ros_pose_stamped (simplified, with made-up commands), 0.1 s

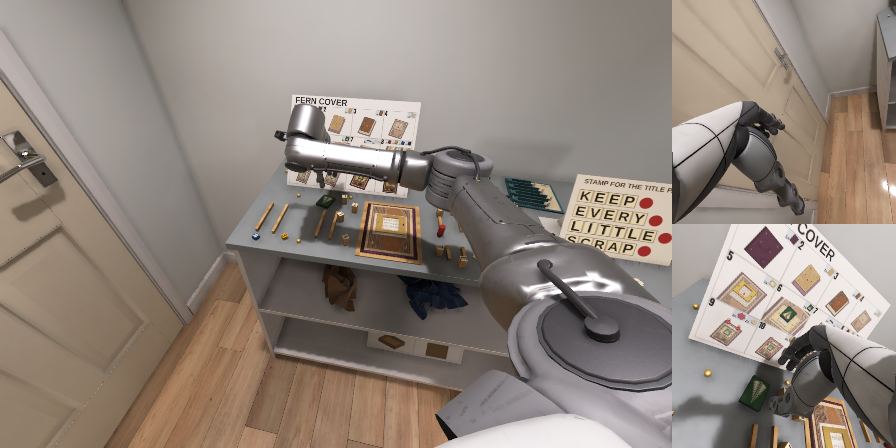R 762 -358 99, 1 -2 -100, 55 -84 3, 51, tips 13 17 134, 26 84 136, 7 84 135, -11 43 71. L 424 499 301, 0 0 -100, -100 0 0, 104, tips 9 10 133, 25 -112 135, 7 -113 135, -11 -113 131. Base. Head -29 41. Camera 128 -40 536, 66 -36 -66, -48 -88 0
right_pose: {position: {x: 0.7624, y: -0.3584, z: 0.0990}, orientation: {x: 0.958, y: 0.285, z: 0.003, w: 0.013}}
right_gripper: {position: 0.0509}
right_thumb: {thumb_x: 0.0130, thumb_y: 0.0168, thumb_z: 0.1342}
right_index: {index_x: 0.0258, index_y: 0.0842, index_z: 0.1357}
right_middle: {middle_x: 0.0066, middle_y: 0.0838, middle_z: 0.1353}
right_ring: {ring_x: -0.0106, ring_y: 0.0431, ring_z: 0.0713}
left_pose: {position: {x: 0.4240, y: 0.4993, z: 0.3012}, orientation: {x: 0.707, y: -0.707, z: 0.000, w: 0.001}}
left_gripper: {position: 0.1037}
left_thumb: {thumb_x: 0.0088, thumb_y: 0.0099, thumb_z: 0.1331}
left_index: {index_x: 0.0249, index_y: -0.1125, index_z: 0.1348}
left_middle: {middle_x: 0.0065, middle_y: -0.1126, middle_z: 0.1353}
left_ring: {ring_x: -0.0113, ring_y: -0.1132, ring_z: 0.1313}
base: {forward: 0.0000, left: 0.0000, turn_left: 0.000}
head: {pan: -0.503, tilt: 0.722}

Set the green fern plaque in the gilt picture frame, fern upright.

right_pose: {position: {x: 0.7620, y: -0.3587, z: 0.0628}, orientation: {x: 0.958, y: 0.286, z: 0.005, w: 0.013}}
right_gripper: {position: 0.0441}
right_thumb: {thumb_x: 0.0133, thumb_y: 0.0207, thumb_z: 0.1337}
right_index: {index_x: 0.0258, index_y: 0.0824, index_z: 0.1352}
right_middle: {middle_x: 0.0066, middle_y: 0.0822, middle_z: 0.1348}
right_ring: {ring_x: -0.0106, ring_y: 0.0432, ring_z: 0.0698}
left_pose: {position: {x: 0.4240, y: 0.4996, z: 0.3011}, orientation: {x: 0.707, y: -0.707, z: 0.000, w: 0.001}}
